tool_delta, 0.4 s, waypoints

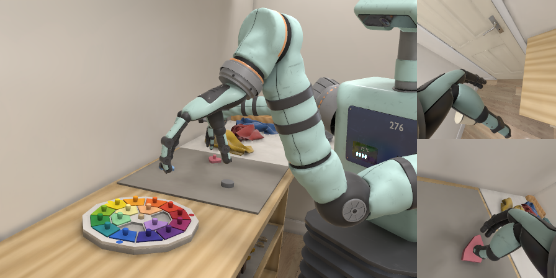R 40 430 1616, -1 100 -1, -17 1 99, 26, tips 12 20 104, 20 59 105, 5 59 105. L -2 177 581, 0 100 0, 87 0 49, 81, tips 13 10 103, 18 -89 104, 3 -89 105. Base. Camera 504, 2 24 97, 100 -8 0

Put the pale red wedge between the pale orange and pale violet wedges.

R476508522499499514501t500499500i500500500m500499500 L500499501 B500500500
